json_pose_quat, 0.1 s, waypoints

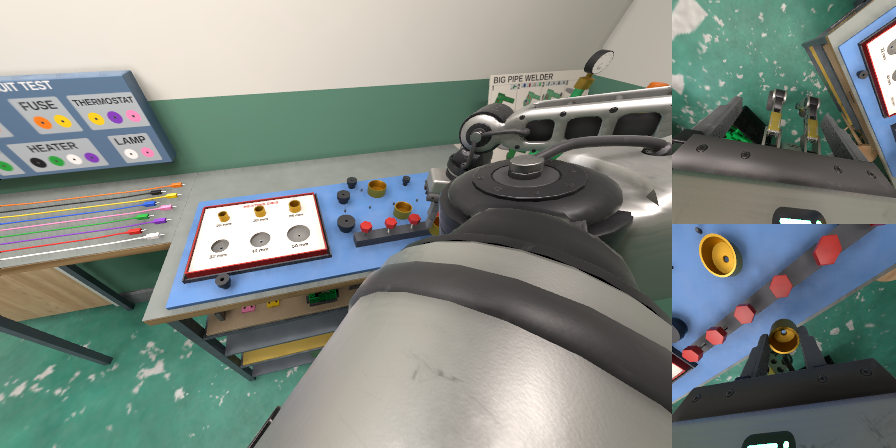R 108 -483 860, 0 0 -100, -89 -46 0, 39. L 360 136 1057, 0 0 -100, 0 -100 0, 110. Base. Head -53 46. Camera 88 -64 1215, 42 -56 -72, -80 -60 0
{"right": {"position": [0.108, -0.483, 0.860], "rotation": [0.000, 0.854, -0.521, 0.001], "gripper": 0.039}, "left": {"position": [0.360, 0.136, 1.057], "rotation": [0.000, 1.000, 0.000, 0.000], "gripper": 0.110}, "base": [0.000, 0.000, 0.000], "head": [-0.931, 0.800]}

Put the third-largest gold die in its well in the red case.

{"right": {"position": [0.165, -0.446, 0.882], "rotation": [0.000, 0.873, -0.488, 0.000], "gripper": 0.000}, "left": {"position": [0.361, 0.136, 1.057]}, "base": [0.000, 0.000, 0.001], "head": [-0.929, 0.800]}
